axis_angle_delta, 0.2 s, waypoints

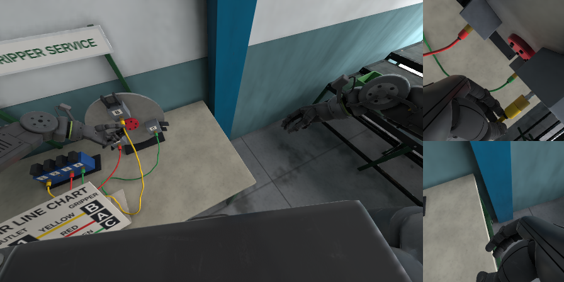R 366 -282 346, -27 71 -65, 83 -17 -53, 27, tips 13 19 104, 20 59 106, 5 59 105, -8 34 55, -18 33 50. L 487 292 271, 31 -95 -9, 3 -9 100, 5, tips 13 -30 105, 20 -48 105, 5 -47 106, -8 -34 55, -18 -33 50. Base. Camera 121 -8 702, 53 -6 -84, -12 -99 0

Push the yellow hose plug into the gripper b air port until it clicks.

right position: 0.0 -0.1 0.0; rotation: 0.30 0.93 -0.19 0.9; thumb: 0.0 0.0 0.0; index: -0.1 0.1 -0.1; middle: 0.0 0.0 0.0; ring: 0.0 0.0 -0.1; little: 0.0 -0.1 0.0
left position: 0.6 0.1 0.0; rotation: 0.18 -0.94 0.28 1.0; gripper: 0.0; thumb: 0.0 -0.4 0.0; index: 0.0 0.8 -0.1; middle: 0.0 0.5 -0.1; ring: 0.0 0.0 0.0; little: 0.0 0.0 -0.1
base: 0.0 0.0 0.0
